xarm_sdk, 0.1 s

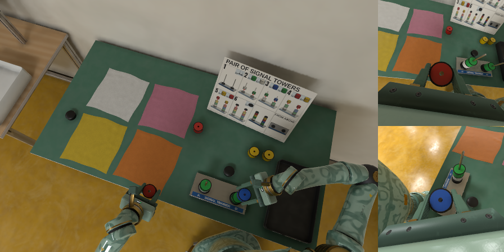R 368 -64 1019, 2 65 -76, 100 -2 1, 49. L 478 264 1075, 51 -43 -75, -65 -76 0, 49. Base. Camera 342 155 2005, 34 -10 -94, -28 -96 0
right.set_servo_cartesian([367.5, -64.0, 1018.8, 179.2, -40.6, 89.2])
right.set_gripper_position(379)
left.set_servo_cartesian([478.3, 264.0, 1074.7, 179.8, -41.8, -40.2])
left.set_gripper_position(382)
base.move(0.0, 0.0, 0.0)

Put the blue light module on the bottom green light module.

right.set_servo_cartesian([367.1, -63.7, 1001.3, 179.2, -40.6, 89.1])
right.set_gripper_position(336)
left.set_servo_cartesian([478.2, 263.9, 1074.9, 179.8, -41.8, -40.2])
left.set_gripper_position(338)
